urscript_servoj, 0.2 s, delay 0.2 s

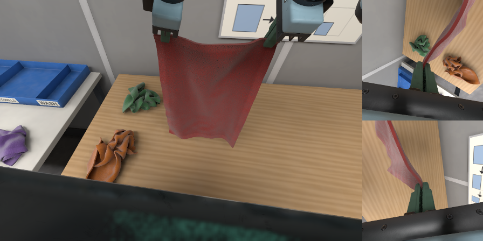R joints 107 32 -70 104 76 -102 -24, 494 -130 1262, 50 2 -86, 86 3 50, 3. L joints 132 21 -101 98 90 -93 -12, 488 104 1260, 48 22 -85, -87 -3 -50, 3. Torso joints 516. Base. Head 8 50. Camera 90 12 1436, 63 9 -77, 14 -99 0
servoj([1.8747, 0.5552, -1.2139, 1.8200, 1.3202, -1.7745, -0.4189]) # right
rq_move(249) # right
servoj([2.2957, 0.3686, -1.7588, 1.7146, 1.5644, -1.6220, -0.2035]) # left
rq_move(249) # left
set_torso([0.516])
set_base([0.000, 0.000, 0.0000])
set_head([0.1406, 0.8745])

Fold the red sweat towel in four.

servoj([1.8738, 0.5599, -1.2126, 1.8263, 1.3199, -1.7738, -0.4182]) # right
rq_move(251) # right
servoj([2.2967, 0.3662, -1.7586, 1.7149, 1.5644, -1.6230, -0.2014]) # left
set_base([-0.001, -0.044, 0.0024])
set_head([0.1391, 0.8739])
